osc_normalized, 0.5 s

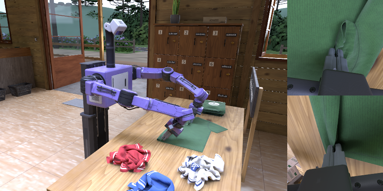R 523 -110 824, -57 -1 -82, 82 3 -57, 4. L 593 228 824, -24 -1 -97, -97 -3 24, 4. Base. Camera 915 -1132 1414, -45 85 -29, 88 47 2

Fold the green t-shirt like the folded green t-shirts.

[0.132, 0.004, 0.032, 0.003, -0.313, 0.000, 0.34, 0.138, 0.004, 0.026, 0.009, -0.166, 0.000, 0.34, 0.000, 0.000, 0.000]
